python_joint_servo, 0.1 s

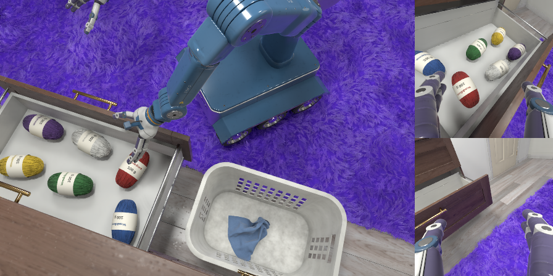R joints 137 18 123 -22 46 92, 628 -232 631, 86 20 -48, 14 -98 -16, 126, tips 0 -75 146, 12 74 147, -12 74 147. L joints 136 15 111 -28 20 108, 647 244 598, 69 -17 -71, -5 -98 19, 126, tips 0 75 145, 12 -74 147, -12 -74 147. Torso joints 376. Camera 574 670 1512, -16 -32 -93, -90 44 0
right.servo_j([2.390, 0.306, 2.142, -0.379, 0.796, 1.605])
right.gripper.move(0.126)
right.move_thumb(0.000, -0.075, 0.146)
right.move_index(0.012, 0.074, 0.147)
right.move_middle(-0.012, 0.074, 0.147)
left.servo_j([2.374, 0.253, 1.940, -0.488, 0.352, 1.878])
left.gripper.move(0.126)
left.move_thumb(0.000, 0.075, 0.145)
left.move_index(0.012, -0.074, 0.147)
left.move_middle(-0.012, -0.074, 0.147)
torso.move(0.376)

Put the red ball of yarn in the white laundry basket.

left.servo_j([2.360, 0.227, 1.883, -0.488, 0.238, 1.979])
